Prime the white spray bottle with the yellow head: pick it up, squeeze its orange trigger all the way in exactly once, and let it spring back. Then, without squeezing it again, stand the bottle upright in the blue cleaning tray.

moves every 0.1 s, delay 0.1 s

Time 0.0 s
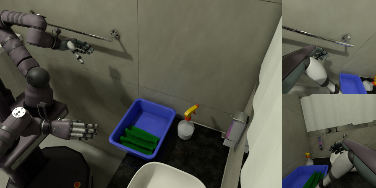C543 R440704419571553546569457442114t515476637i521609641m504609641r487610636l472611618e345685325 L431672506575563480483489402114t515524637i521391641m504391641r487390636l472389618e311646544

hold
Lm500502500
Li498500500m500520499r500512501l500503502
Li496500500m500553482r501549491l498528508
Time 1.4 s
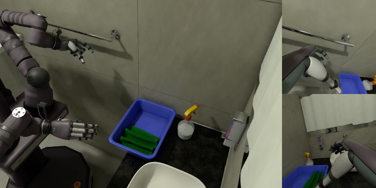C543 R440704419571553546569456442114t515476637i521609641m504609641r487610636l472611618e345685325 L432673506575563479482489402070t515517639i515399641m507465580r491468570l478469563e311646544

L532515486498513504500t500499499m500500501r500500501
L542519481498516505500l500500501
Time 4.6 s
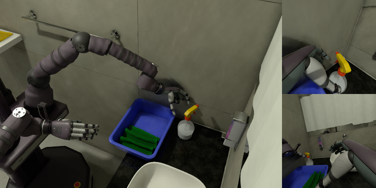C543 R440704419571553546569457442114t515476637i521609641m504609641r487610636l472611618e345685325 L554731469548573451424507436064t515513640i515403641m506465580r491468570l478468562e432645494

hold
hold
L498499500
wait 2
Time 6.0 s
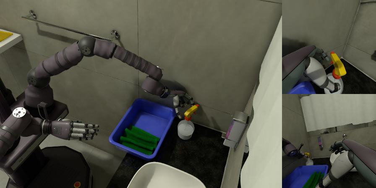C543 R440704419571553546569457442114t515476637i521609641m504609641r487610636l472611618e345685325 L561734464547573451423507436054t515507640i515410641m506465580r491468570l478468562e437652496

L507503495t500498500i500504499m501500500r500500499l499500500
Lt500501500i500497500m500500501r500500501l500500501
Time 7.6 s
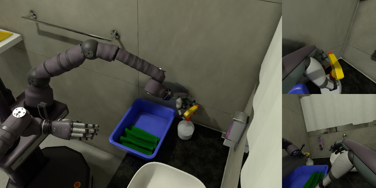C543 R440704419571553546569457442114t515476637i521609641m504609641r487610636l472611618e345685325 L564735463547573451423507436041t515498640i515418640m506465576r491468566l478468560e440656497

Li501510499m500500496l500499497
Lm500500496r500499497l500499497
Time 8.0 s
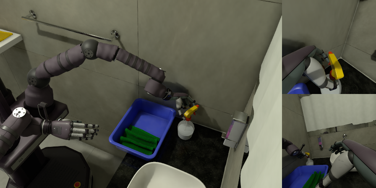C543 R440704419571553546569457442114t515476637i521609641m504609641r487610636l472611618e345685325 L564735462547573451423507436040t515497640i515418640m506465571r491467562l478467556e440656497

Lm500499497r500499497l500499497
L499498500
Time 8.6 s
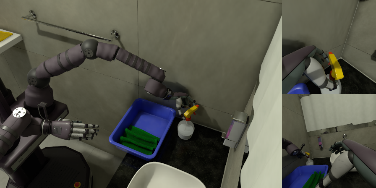C543 R440704419571553546569457442114t515476637i521609641m504609641r487610636l472611618e345685325 L564734462547573451423507436042t514497640i515418640m506463566r491464558l477465552e440656497

L497461500500497500500e490484502
L495453500500495500500e487481501
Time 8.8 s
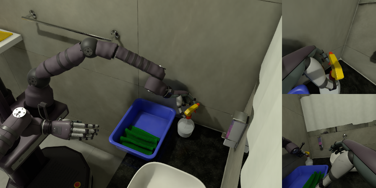C543 R440704419571553546569457442114t515476637i521609641m504609641r487610636l472611618e345685325 L564730463548573451424507436042t513497640i515418640m506462565r491464558l477465552e439655498

L491447502500493500500t503491500l500499500e483475498
L484448504500491500500e479471497
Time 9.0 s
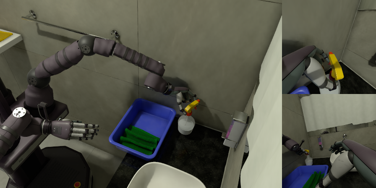C543 R440704419571553546569457442114t515476637i521609641m504609641r487610636l472611618e345685325 L564723463549573453426507434042t513497640i515418640m506462565r491464558l477465552e437651498

L475453507500489500500
R498499500 L466461510500488500500
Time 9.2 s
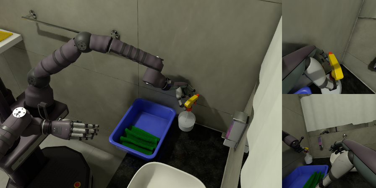C543 R440704419571553546569457442114t515476637i521609641m504609641r487610636l472611618e345685325 L561715463551573455429507430043t514498640i515418640m506462565r491464558l477464552e433647497

L456472514500487500500
L447482517500487500500
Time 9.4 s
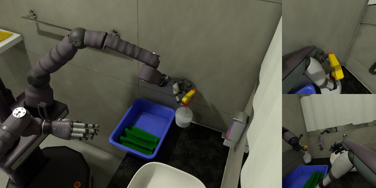C543 R440704419571553546569457442114t515476637i521609641m504609641r487610636l472611618e345685325 L556709465554573459434507425043t515498640i515418640m506462565r491464558l477464552e429641496

L439491519500486500500
L434497521500486500500
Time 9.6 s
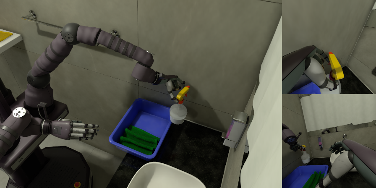C543 R440704419571553546569457442114t515476637i521609641m504609641r487610636l472611618e345685325 L548706468557573463439507421043t515498640i515418640m506462565r491464558l477464552e422635495

L436501521500487500500
L440502520500488500500e465478506
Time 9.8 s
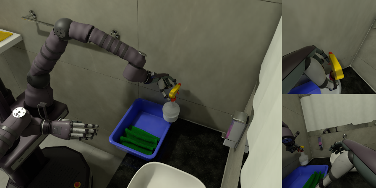C543 R440704419571553546569457442114t515476637i521609641m504609641r487610636l472611618e345685325 L538706471560573467446507416043t515498640i515418640m506462565r491464558l477464552e415629495

L449503517500490500500
L458502513500492501500
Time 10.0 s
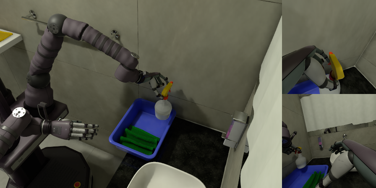C543 R440704419571553546569457442114t515476637i521609641m504609641r487610636l472611618e345685325 L529706475562572471451507413043t514498640i515418640m506462565r491464558l477464552e409625497

L469501510501494501500
L479501507501496501500
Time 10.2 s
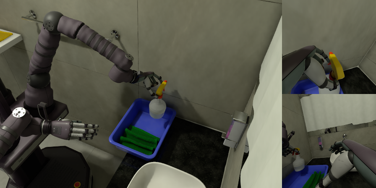C543 R440704419571553546569457442114t515476637i521609641m504609641r487610636l472611618e345685325 L522707477563573473455507411043t514498640i515418640m506462565r491464558l477464552e405622498

L487500504
hold
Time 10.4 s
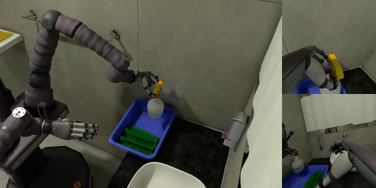C543 R440704419571553546569457442114t515476637i521609641m504609641r487610636l472611618e345685325 L519707478564573475457507410043t514498640i515418640m506462565r491464558l477464552e403621499

hold
hold
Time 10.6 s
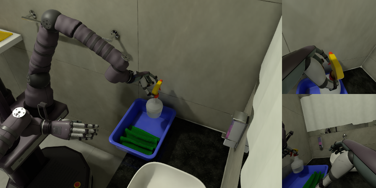C543 R440704419571553546569457442114t515476637i521609641m504609641r487610636l472611618e345685325 L519707478564573476457507410043t514498640i515418640m506462565r491464558l477464552e402621500

hold
Lt502487500i500513499m500501501
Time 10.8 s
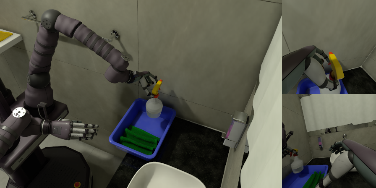C543 R440704419571553546569457442114t515476637i521609641m504609641r487610636l472611618e345685325 L519707478564573476457507410043t514498640i515418640m506462565r491464558l477464552e402621500

Lt503477498i501523496m500501502r500501501l500501501
Lt504469497i502530493m500501501
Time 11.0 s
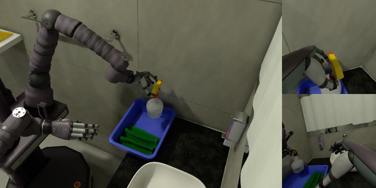C543 R440704419571553546569457442114t515476637i521609641m504609641r487610636l472611618e345685325 L519707478563573476457507410041t515497640i515419641m506463566r491464558l477464552e402621500

Lt503470496r499500500
Lt503470495i503528492l500500499
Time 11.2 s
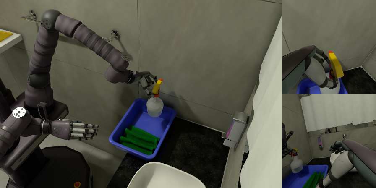C543 R440704419571553546569457442114t515476637i521609641m504609641r487610636l472611618e345685325 L519707478563573476457507410033t515492640i515425640m506463567r491464559l477465553e402621500

Li502527492m500499499r500499499
Ll500499499
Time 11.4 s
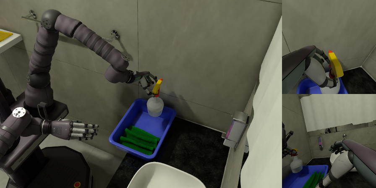C543 R440704419571553546569457442114t515476637i521609641m504609641r487610636l472611618e345685325 L519707478563573476457507410032t516491640i516424640m506463567r490464558l477465552e402621500

Li502528492
Lt501475496i502525494
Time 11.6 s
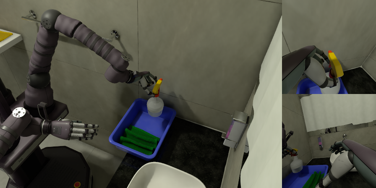C543 R440704419571553546569457442114t515476637i521609641m504609641r487610636l472611618e345685325 L519707478563573476457507410033t516491640i514425640m506462566r491463558l477464552e402621500

Lt501482497i502518496
Lt501486498i501513497
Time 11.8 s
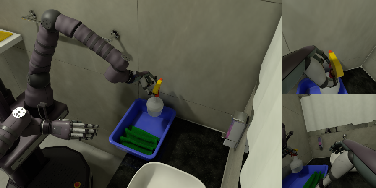C543 R440704419571553546569457442114t515476637i521609641m504609641r487610636l472611618e345685325 L519707478563573476457507410033t515491640i514424640m506462566r491463558l477464552e402621500

Lt501490499i501511498
Lt501492499i501508499
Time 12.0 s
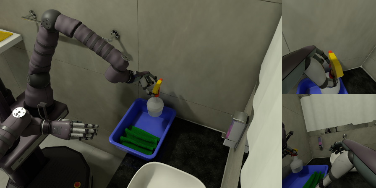C543 R440704419571553546569457442114t515476637i521609641m504609641r487610636l472611618e345685325 L519707478563573476457507410034t515492640i515423640m506462566r491463558l477464552e402621500

Lt501493499i501508499
Lt501493500i501509499
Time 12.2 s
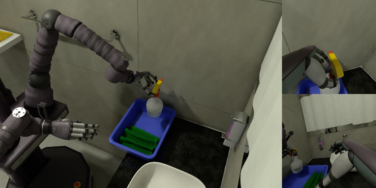C543 R440704419571553546569457442114t515476637i521609641m504609641r487610636l472611618e345685325 L519707478563573476457507410037t515494640i514420641m506462566r491463558l477464552e402621500

Lt501494500i501510499
Lt501494500i501510499m500501501r500501501l500501501
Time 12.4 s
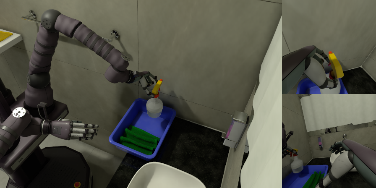C543 R440704419571553546569457442114t515476637i521609641m504609641r487610636l472611618e345685325 L519707478563573476457507410040t515496640i515419641m506462566r491463558l477464552e402621500

Li501509499m500501502
Lt501492500i500508499r500501502l500501502
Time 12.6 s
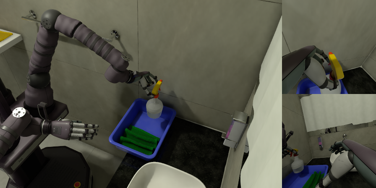C543 R440704419571553546569457442114t515476637i521609641m504609641r487610636l472611618e345685325 L519707478563573476457507410042t514498640i515419641m506463566r491464558l477465552e402621500

Lm500501502r500501502
Lm500501502l500501502
